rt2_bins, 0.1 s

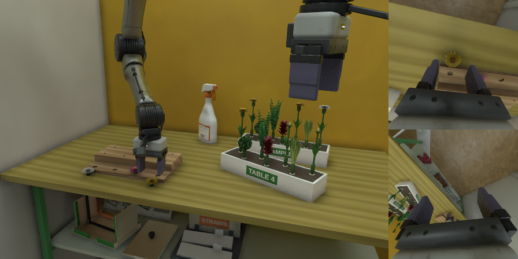R 605 57 387, 0 0 -100, 0 -100 0, 94. L 86 185 60, 0 0 -100, -93 -37 0, 57. Base. Camera 753 -421 454, -60 74 -28, 78 63 1

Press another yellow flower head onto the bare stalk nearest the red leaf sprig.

0 128 128 128 128 128 128 0 128 128 128 128 128 128 99 128 128 128
